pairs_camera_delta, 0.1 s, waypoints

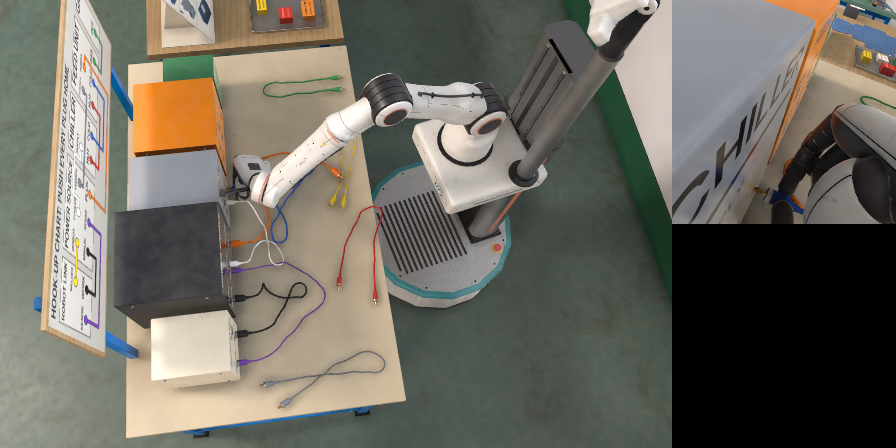R -313 -115 1806, -34 39 85, -16 -92 36, 0, tips 24 51 155, 26 79 157, 9 64 89, -14 61 79, -32 60 72. Base. Camera 1683, 3 -38 -93

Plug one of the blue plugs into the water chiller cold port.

position x=+4 y=-1 z=+0 rotation rx=-0.1 ry=-0.2 rz=+0.6 thumb thumb_x=+5 thumb_y=+21 thumb_z=-11 index index_x=+4 index_y=-20 index_z=-12 middle middle_x=+0 middle_y=+0 middle_z=+0 ring ring_x=+0 ring_y=+0 ring_z=+0 little little_x=+1 little_y=+0 little_z=+0 | base forward=+0 left=+0 turn_left=+0.0
